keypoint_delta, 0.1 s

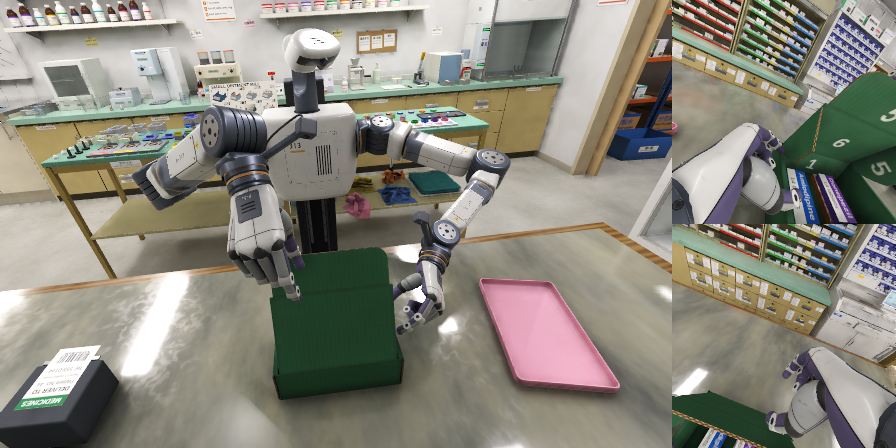R -72 295 330, 30 95 -1, 5 -3 -100, 34, tips 15 13 124, 15 81 125, 6 43 74, -10 40 66, -21 39 60. L 88 477 410, -83 42 -37, -35 12 93, 36, tips 15 -12 124, 15 -82 125, 7 -44 74, -10 -40 66, -21 -39 59. Base. Camera 569, -3 53 85, 100 5 0

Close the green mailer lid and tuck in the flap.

R554504499489500512493503503t500499500i500500500m500500500r500500500l500500500 L493507499499500504502499495t500500500i500500500m500501499r500500500l500500500 B500500500
